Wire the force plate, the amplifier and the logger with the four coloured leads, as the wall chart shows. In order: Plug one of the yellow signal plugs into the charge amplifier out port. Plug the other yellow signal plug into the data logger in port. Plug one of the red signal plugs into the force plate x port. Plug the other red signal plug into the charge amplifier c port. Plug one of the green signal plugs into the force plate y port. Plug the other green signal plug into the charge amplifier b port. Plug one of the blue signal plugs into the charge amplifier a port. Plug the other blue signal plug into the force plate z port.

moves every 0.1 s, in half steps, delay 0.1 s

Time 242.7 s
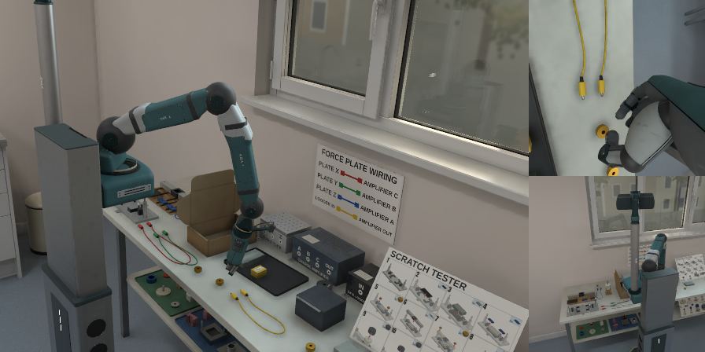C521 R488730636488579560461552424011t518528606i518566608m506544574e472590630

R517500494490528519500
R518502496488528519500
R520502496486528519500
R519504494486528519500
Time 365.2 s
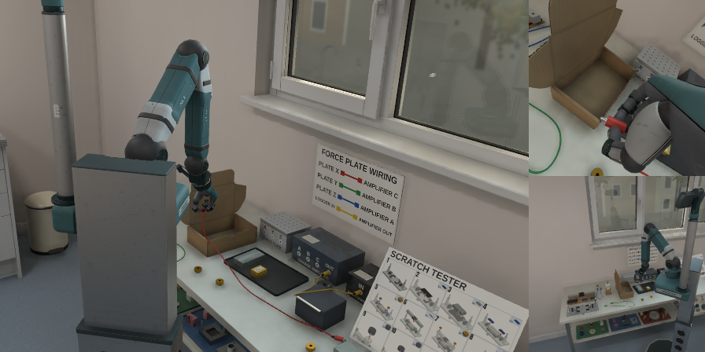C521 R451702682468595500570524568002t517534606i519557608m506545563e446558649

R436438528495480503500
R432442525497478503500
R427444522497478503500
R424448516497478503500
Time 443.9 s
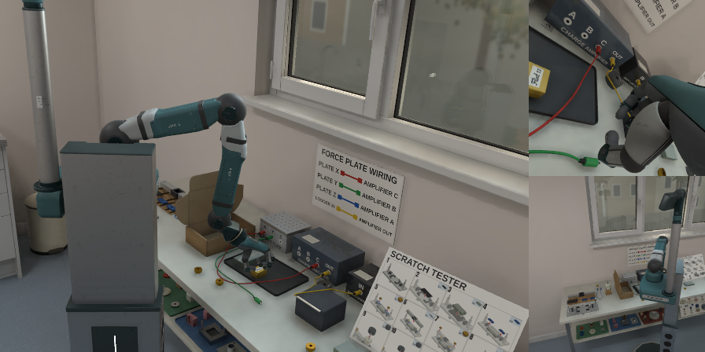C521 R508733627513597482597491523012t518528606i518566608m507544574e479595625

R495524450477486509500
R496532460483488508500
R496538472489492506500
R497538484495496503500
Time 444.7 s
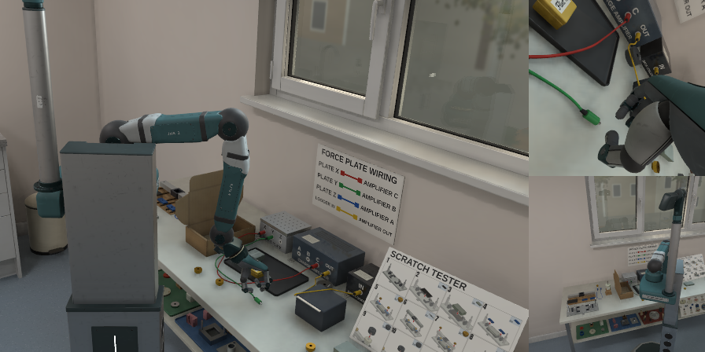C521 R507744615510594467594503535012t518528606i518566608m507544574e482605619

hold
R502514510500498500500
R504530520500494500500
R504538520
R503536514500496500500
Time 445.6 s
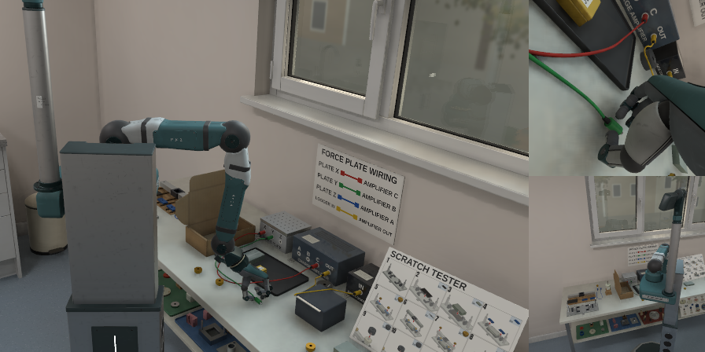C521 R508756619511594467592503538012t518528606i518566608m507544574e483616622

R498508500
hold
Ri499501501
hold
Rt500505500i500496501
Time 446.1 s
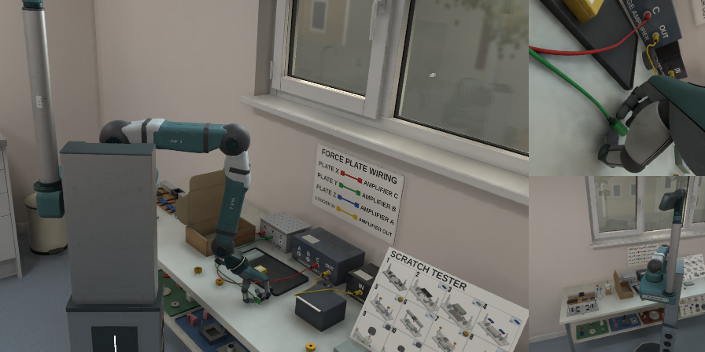C521 R508756619511594467592502538011t518528606i518565607m507544574e483617622

hold
hold
Rt500502500i500496501
Rt500502500i500496501
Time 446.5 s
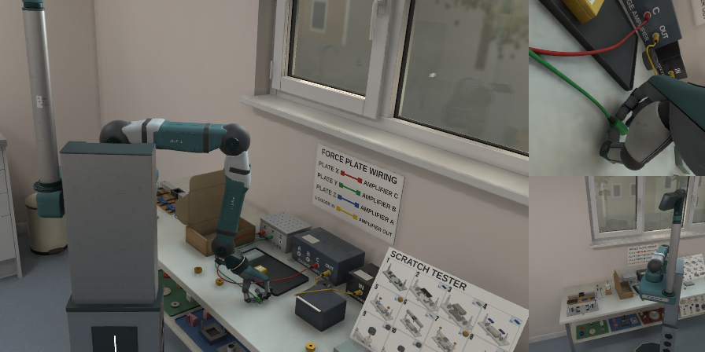C521 R508756619511594467592502538005t518533606i518561607m507544574e483617622

hold
Rt500499499i500499500
Rt501503497i501497498m500500497
Rt501506496i501494497
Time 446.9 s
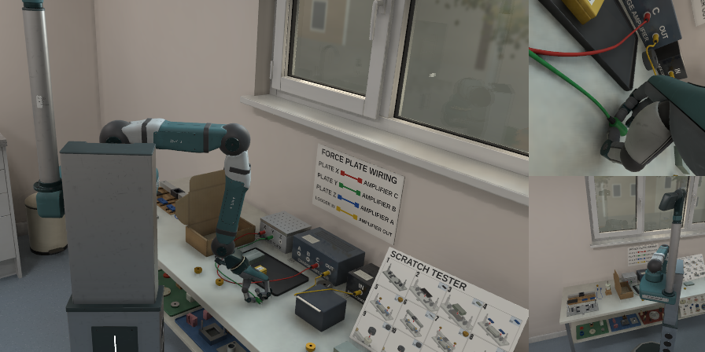C521 R508756619511594467592502538004t518533606i518560607m507544574e483617622

Rm500500497
Rt500506498i501493498m500500497
Rm500500497
Rm500500497
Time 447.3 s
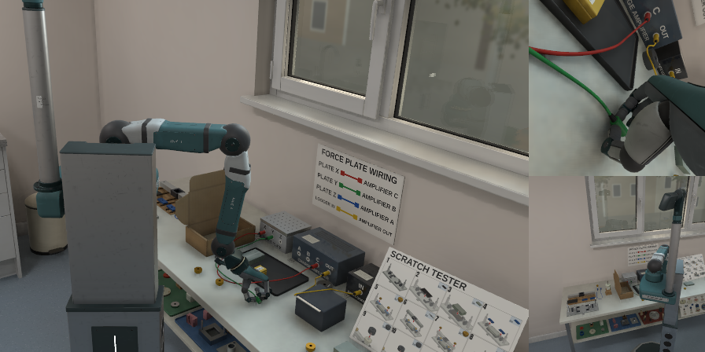C521 R508756619511594467592502538002t518535604i518560607m507544569e483617622

Ri501492497m500500497
Rt500506498m500500497
R498504498m500500497
R498492498
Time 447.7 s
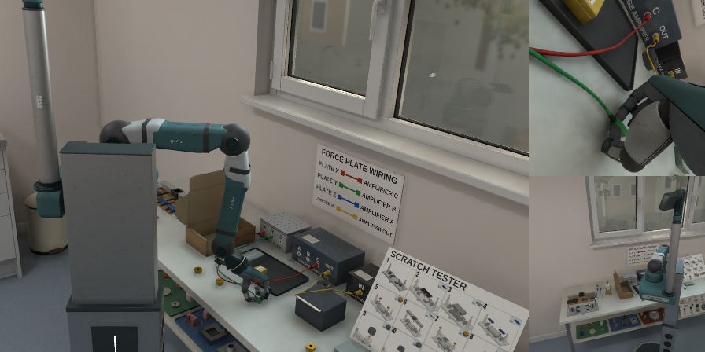C521 R508756620511594467592502538001t518535605i518559607m507544566e483617622

R498480498m500501497
R500462500t500505499
R501448504498496500500t500502500i501495498
R501438512497492503500i501496498
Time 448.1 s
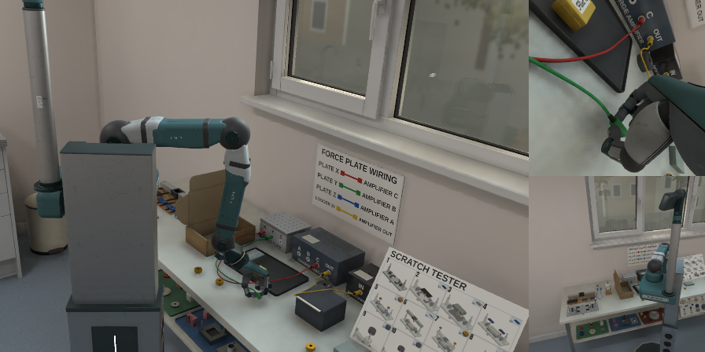C521 R508749620511594467592503539002t518535606i518559608m507545563e483609622

R504428520495486505500
R507418531491480506500
R509414541488474509500t500504499i501495497
R510420545486470509500t500505498i501494496
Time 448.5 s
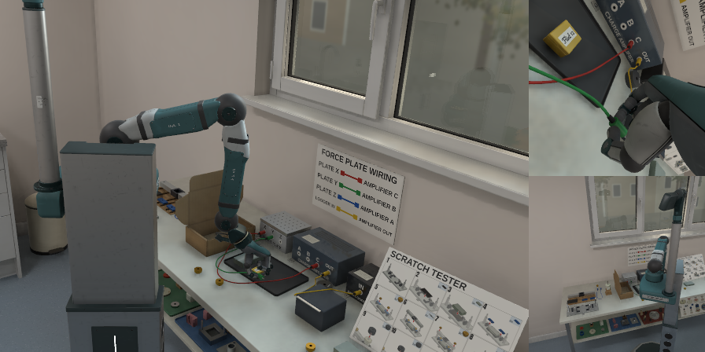C521 R509731626512592463585510552003t518534606i519559608m507545563e477590628

R510428549486468509500t500506497i501493496
R512444547486468509500t500507497i501492496
R515460544485468507500
R519472539485468505500t500506498i501493496
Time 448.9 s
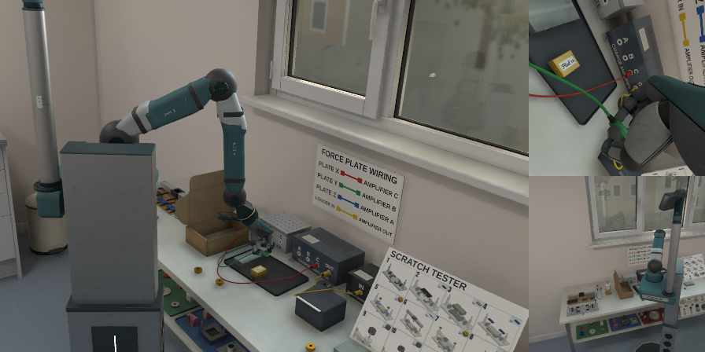C521 R512718636517588456568522570002t518535606i518558608m507545563e470577635

R521484539485468505500t500503499i501495497
R522494536485468507500t500502500i501496498
R524498534485468505500t500503499
R522504534485468505500
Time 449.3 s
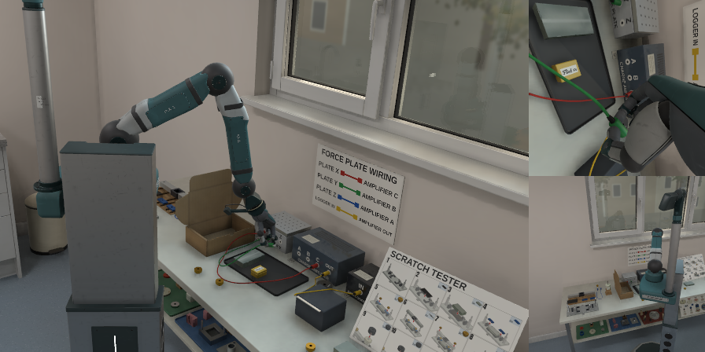C521 R517716643525583451548533581003t518534606i518559608m507545563e469576639

R521510532485468505500t500504498i501495497
R523516532486468503500t500505498i501494497
R527518531486468503500t500506498i501493496
R527522529484468503500t500507497
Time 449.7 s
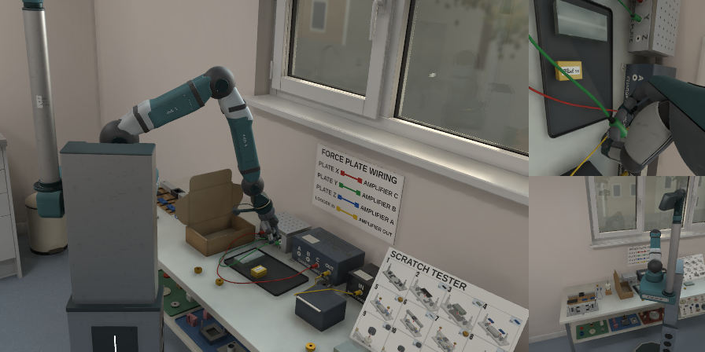C521 R523719650535578449526544586003t518534606i518558607m507545563e471581644

R526524527486468503500t501508497i502492495
R526526527486466503500
R527528529486466503500i502491495
R527530529486468503500
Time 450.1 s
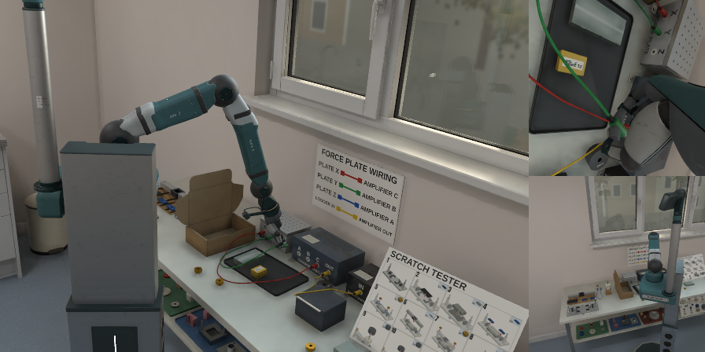C521 R530725656546574451503554584002t518535606i519558608m507545563e473588648

R528530527486468503500
R528530527486466503500
R528532527486466503500
R529534529488466503500
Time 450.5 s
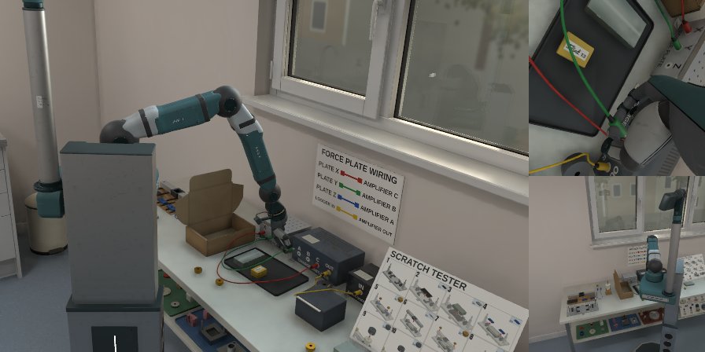C521 R537731661556570457481562576002t518535606i519558608m507545563e476597651

R528536527488468503500
R528536525489470504500
R525536523491474504500
R523538522494478501500
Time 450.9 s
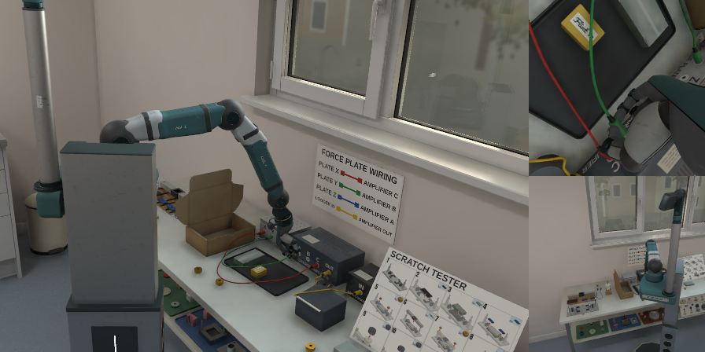C521 R543740667563569464463567564002t518535606i519558608m507545563e478609654

R518538517496482501500
R513534512498490500500
R508526509500496500500t500506498i500492495
R503514503t500503499i500495496
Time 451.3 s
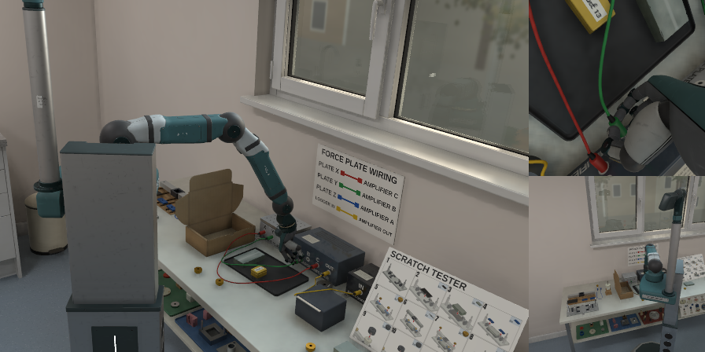C521 R546747670566568468457569559002t518535606i519558608m507545563e478618655

Ri501496497
Rt500503499
Ri501495498m500500501
R500500502
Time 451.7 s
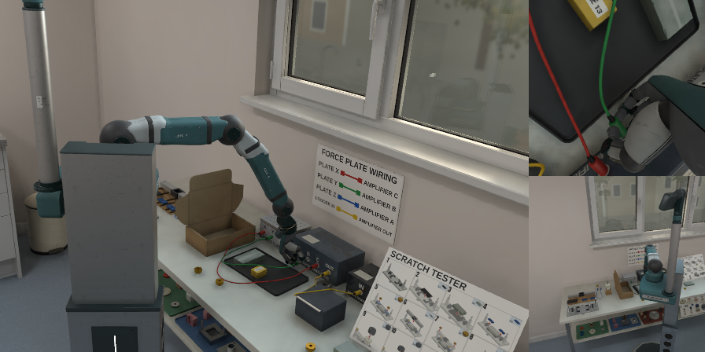C521 R546748670566568468457569559003t518534607i519559607m507545563e478619655

R505500505500500502500
R510500508500502502500
R512500510500502502500
R512500508
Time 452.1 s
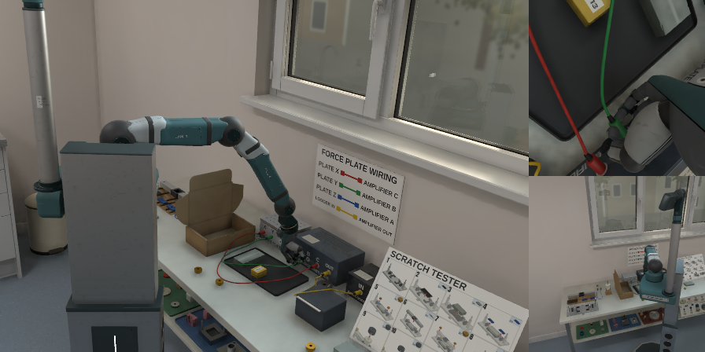C521 R548748672565569467457568559003t518534607i519558608m507545564e478621656

R509500506
R505500505
R505500505
R505500505
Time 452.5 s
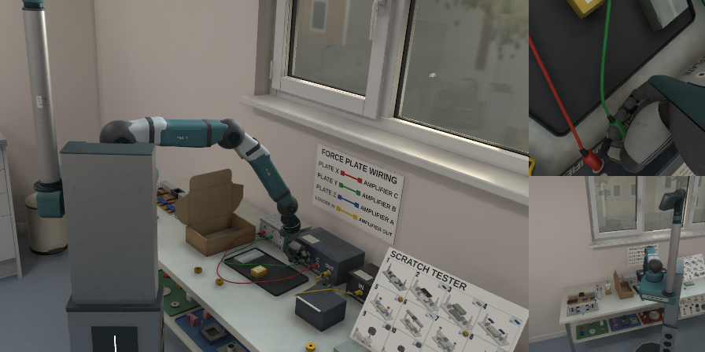C521 R550748673565569468457568559003t518534607i519558608m507545564e478623656

R505500505
R505498505
R505498503
R507500505
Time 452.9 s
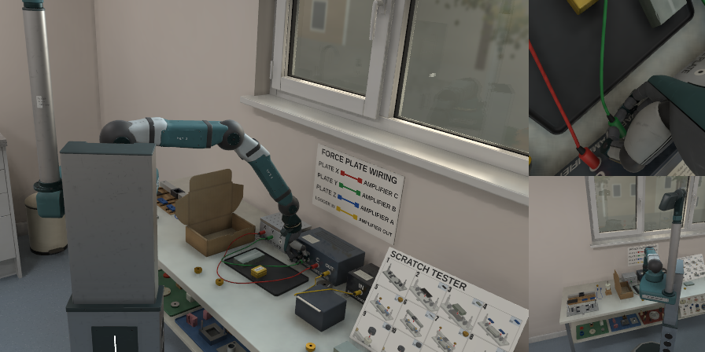C521 R551748674565569468457568559003t519534607i519558607m507545564e478623656

Rt500504498i501495497
Rt500505498i501494497
Rt499506498m500500499
Rt499507497i501493496
Rt499510496i501491495
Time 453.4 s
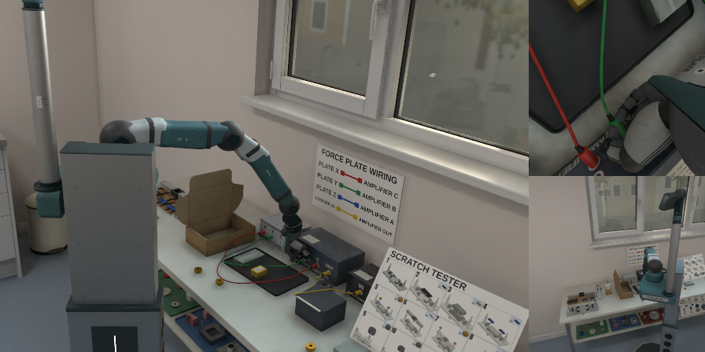C521 R551748674565569468457568559003t519534607i519558607m507545563e478624656

R506498501t500513493i502487492
R509496502t500514494
R511496504t500513494
R509498504
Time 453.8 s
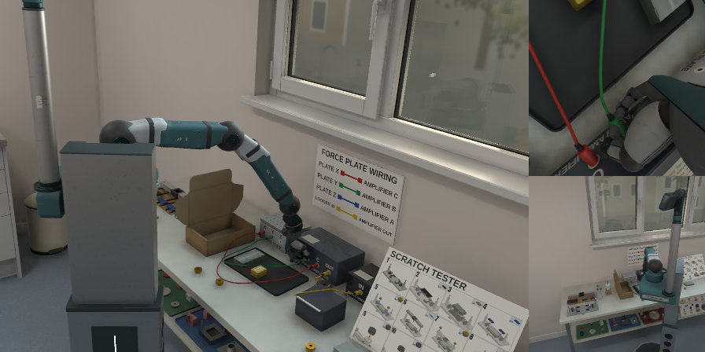C521 R552747674565569468457568559001t519535606i522557607m507545563e478624656

R511498506
R511498506
R514500507500498500500
R514500507
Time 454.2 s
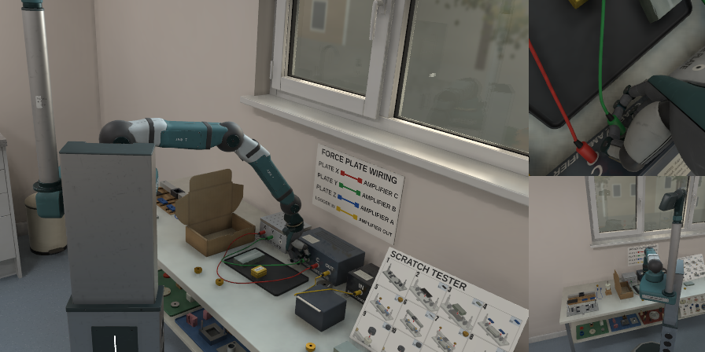C521 R552747674564569468456568559001t519535606i523557607m507545563e478625656

R514498507500500500500
R514500507
R512500508
hold
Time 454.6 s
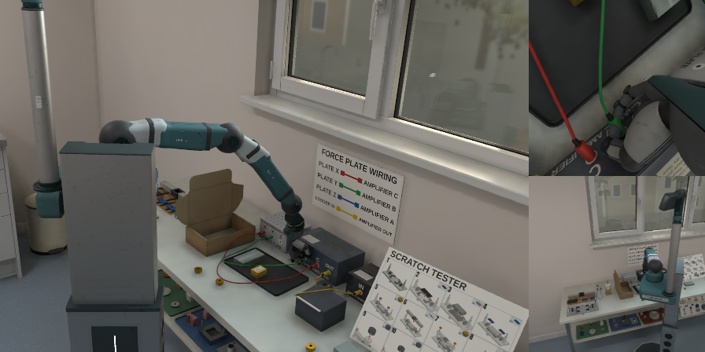C521 R553747675564569468456568559001t520535606i523557607m507545562e478626656

R509500504
Rt500512494i498487491
hold
hold
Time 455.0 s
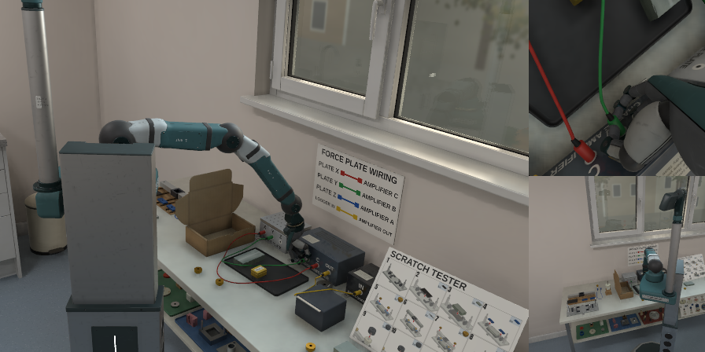C521 R553747675564569468456568558001t520535606i522558607m507545562e478626656

hold
R507500503
R502502502
R500502500
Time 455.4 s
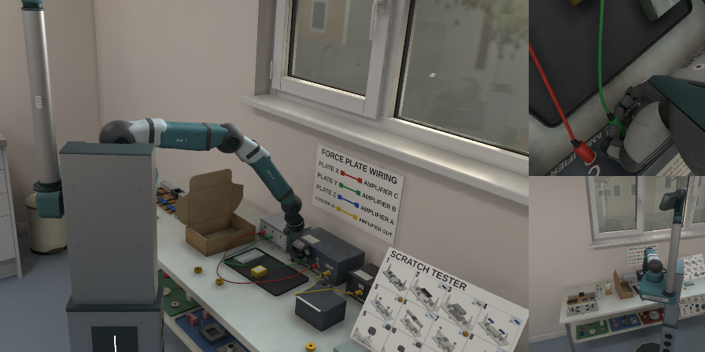C521 R553747675565569468456568559001t520535606i522558607m507545562e478626656

R500502498
R500502498t501513494
R498502498
hold
R499502496
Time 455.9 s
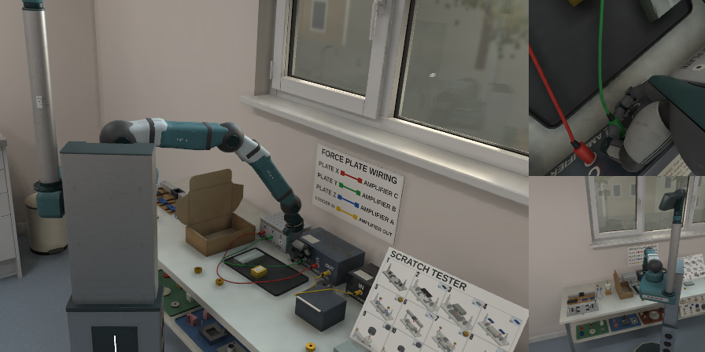C521 R553748675565569468456568559001t520535606i522557607m507545562e478625656

hold
hold
R502502500t501510496i499489493
R504502501t500503499i499496498
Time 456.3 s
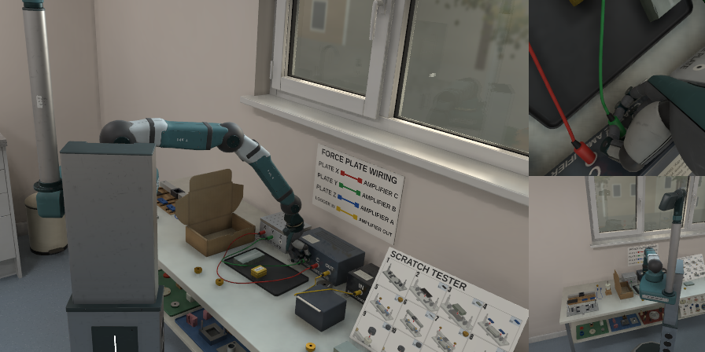C521 R552748675564569468456568559001t519535606i520558607m507545562e478626656

Rt500499500i501501500
Rt500496501i503503500
Rt500496501i502504500
hold
